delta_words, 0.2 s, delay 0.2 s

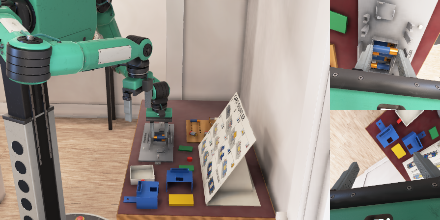R -83 550 1223, 0 100 0, 46 0 89, 110. L -22 846 1625, 0 100 0, -100 0 3, 47. Base. Camera 902, 0 41 91, 100 0 0

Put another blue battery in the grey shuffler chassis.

R right 0 L right 1 down 18 away 2 tipaway 0 close 10 B500500500
